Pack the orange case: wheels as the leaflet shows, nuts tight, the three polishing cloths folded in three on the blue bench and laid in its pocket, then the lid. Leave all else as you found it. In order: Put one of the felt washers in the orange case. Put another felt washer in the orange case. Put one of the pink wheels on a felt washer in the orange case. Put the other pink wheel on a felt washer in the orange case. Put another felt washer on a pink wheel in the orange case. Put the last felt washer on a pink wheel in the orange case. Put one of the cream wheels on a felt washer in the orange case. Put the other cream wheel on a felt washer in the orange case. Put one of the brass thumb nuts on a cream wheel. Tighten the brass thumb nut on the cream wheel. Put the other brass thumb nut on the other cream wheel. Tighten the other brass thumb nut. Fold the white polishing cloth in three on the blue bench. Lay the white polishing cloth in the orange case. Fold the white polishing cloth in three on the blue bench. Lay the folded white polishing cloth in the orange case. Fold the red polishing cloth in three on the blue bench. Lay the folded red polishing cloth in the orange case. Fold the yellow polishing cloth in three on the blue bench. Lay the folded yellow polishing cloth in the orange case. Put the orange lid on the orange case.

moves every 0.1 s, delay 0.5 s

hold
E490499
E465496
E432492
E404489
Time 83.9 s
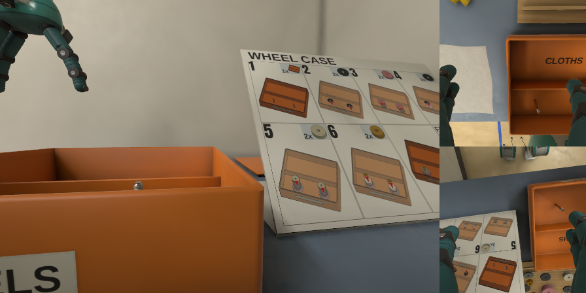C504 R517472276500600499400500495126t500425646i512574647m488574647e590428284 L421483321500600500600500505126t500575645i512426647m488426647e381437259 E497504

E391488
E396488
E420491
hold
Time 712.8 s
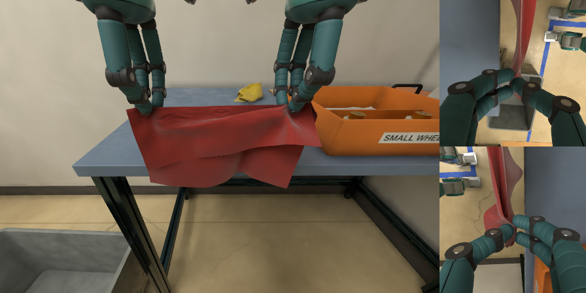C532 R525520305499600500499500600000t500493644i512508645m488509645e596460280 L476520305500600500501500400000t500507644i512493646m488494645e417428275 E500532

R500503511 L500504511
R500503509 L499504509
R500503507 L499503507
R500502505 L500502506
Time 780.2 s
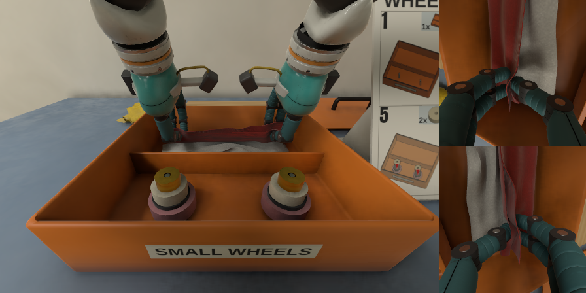C531 R527537323499590544498456590000t500494646i512507647m488508647e598465281 L478536322499590544502544410000t500505647i512489648m488490648e432428280 E500532

Rt500490499i500508499m500507499 Lt500510498i500496498m500495498
Rt500486500i500512500m500511500 Lt500514499i500492499m500491499
Rt500484500i500513500m500512500 Lt500515500i500490499m500489500
Rt500492500i500507500m500507500 Lt500509500i500493500m500493500
Lt500503500i500497500m500497500
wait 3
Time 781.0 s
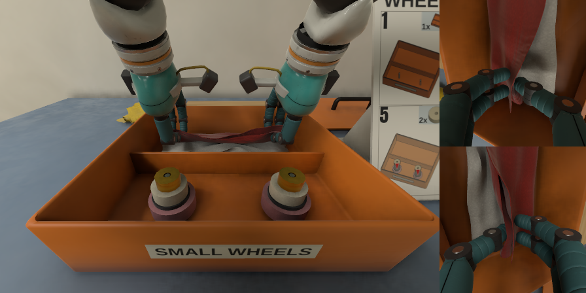C531 R527537323499590544498456590008t500488645i512512646m488513646e598465281 L478536322499590544502544410008t500512645i512487646m488487646e432428280 E500532

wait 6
R500499500 L500499500
R500497499 L500497499
R500494497501500500500 L500494497
R500491495 L499492495501500500500
R500489494 L499490494
R500487494 L500487494499500501500
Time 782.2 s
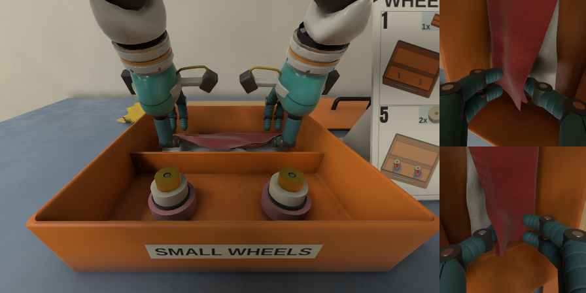C531 R527537323499590544498456590023t500479645i512519646m488519646e598465281 L478536322499590544502544410023t500521645i512481646m488480646e432428280 E500532

R500486495498500499500 L500485495498500501500e500486492
R500485495497500499500 L500486494497501500500e499486492
R499485496497500500500 L500486495497501500500
R499486497497500500500 L499486497497500500500
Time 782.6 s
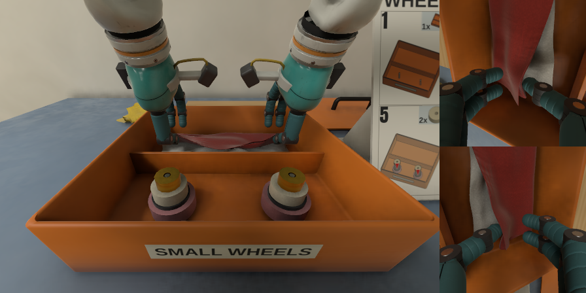C531 R527534321499590545498455589023t500479645i512519646m488519646e599463281 L477533320499589545502545411023t500521645i512481646m488480646e430425278 E500532

R500483499498500500500 L500483500498499500500
R501484499498501500500e500487498 L500484500498500500500
R500485500498500500500 L500486500498500500500
R500487500 L499487500498500500500
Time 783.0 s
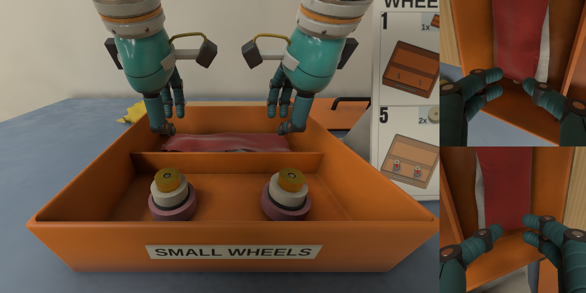C531 R527528319500591542498458591023t500479645i512519646m488519646e599460280 L477528318499591542501542409023t500521645i512481646m488480646e430421276 E500532

R500490500499500500500 L500490500
R500492500499500500500 L500492500
R500496500 L500496500
hold
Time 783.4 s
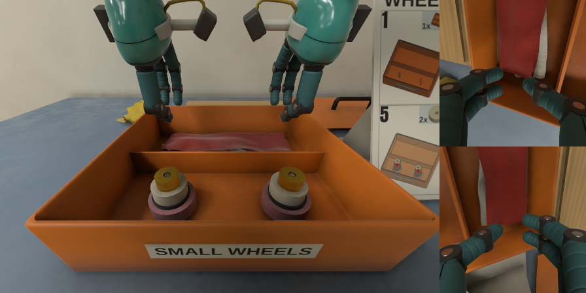C531 R527521319500592539499461592023t500479645i512519646m488519646e599456280 L478520318499592539501539408023t500521645i512481646m488480646e428416273 E500532

hold
hold
B500501501
B499502503
